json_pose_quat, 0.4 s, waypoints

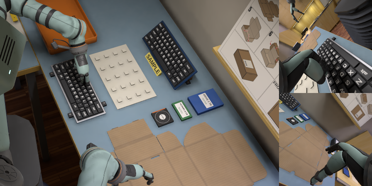R 443 -260 204, 0 0 -100, 100 0 0, 81, tips 13 -10 103, 18 89 104, 3 90 105. L 402 257 27, 1 -1 -100, -18 98 -1, 0, tips 18 -37 68, 15 -39 104, 5 -37 63. Base. Camera 238 -795 1393, 21 56 -80, 96 -26 7
{"right": {"position": [0.443, -0.260, 0.204], "rotation": [0.001, -0.707, -0.707, 0.000], "gripper": 0.081, "thumb": [0.013, -0.010, 0.103], "index": [0.018, 0.089, 0.104], "middle": [0.003, 0.090, 0.105]}, "left": {"position": [0.402, 0.257, 0.027], "rotation": [0.006, -0.090, 0.996, -0.006], "gripper": 0.000, "thumb": [0.018, -0.037, 0.068], "index": [0.015, -0.039, 0.104], "middle": [0.005, -0.037, 0.063]}, "base": [0.000, 0.000, 0.000]}

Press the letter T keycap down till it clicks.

{"right": {"position": [0.445, -0.261, 0.202], "rotation": [0.002, -0.707, -0.707, 0.001]}, "left": {"position": [0.401, 0.259, 0.028], "rotation": [0.003, -0.089, 0.996, -0.001], "index": [0.014, -0.040, 0.105], "middle": [0.005, -0.036, 0.063]}}
